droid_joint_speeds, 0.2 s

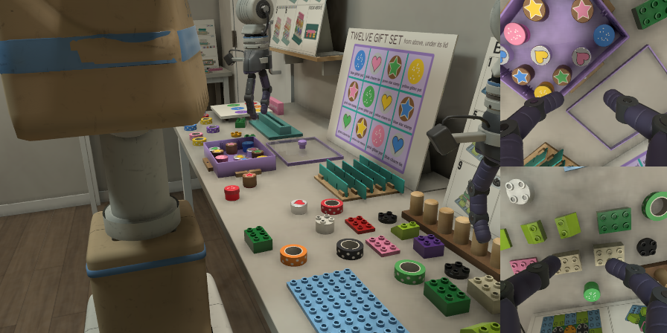R joints 106 49 -125 103 -65 5 64, 375 -371 107, 0 0 -100, 22 97 0, 43, tips 0 -30 146, 0 29 146. L joints 105 52 -118 125 -72 -2 29, 307 327 121, 0 0 -100, 66 75 0, 38, tips 0 27 146, 0 -27 147. Torso joints 590. Base. Camera 11 -731 363, 23 92 -33, 96 -26 -5

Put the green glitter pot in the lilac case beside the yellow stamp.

[-0.09, -0.18, 0.02, -0.38, 0.05, 0.13, -0.16, 0.66, 0.000, 0.000, 0.000, 0.000, 0.000, 0.000, 0.00, 0.00, 0.00, -0.01, 0.00, 0.00, -0.01, 0.70, 0.000, 0.000, 0.000, 0.000, 0.000, 0.000, 0.000, 0.000, 0.000, 0.00]
